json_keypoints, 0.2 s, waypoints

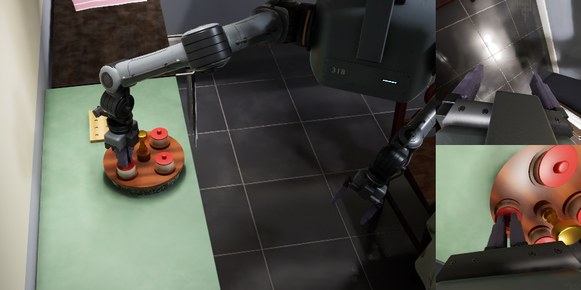R 359 -593 965, 0 0 -100, -99 15 0, 12. L 161 34 789, 26 -38 -89, -15 -92 35, 94. Base. Camera 1464 86 2193, -69 -25 -68, -34 94 0
{"right": {"points": [358.5, -592.7, 1085.0, 374.5, -595.1, 965.0, 342.9, -590.2, 964.9]}, "left": {"points": [129.7, 80.0, 895.4, 152.6, -18.5, 809.3, 170.0, 86.7, 769.0]}, "base": [0.0, 0.0, 0.000]}

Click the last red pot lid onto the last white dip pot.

{"right": {"points": [358.0, -594.0, 1084.9, 368.3, -595.6, 965.0, 348.3, -592.3, 964.9]}, "left": {"points": [129.9, 80.2, 895.1, 152.9, -18.3, 809.0, 170.3, 86.9, 768.7]}, "base": [-0.1, 0.0, 0.000]}
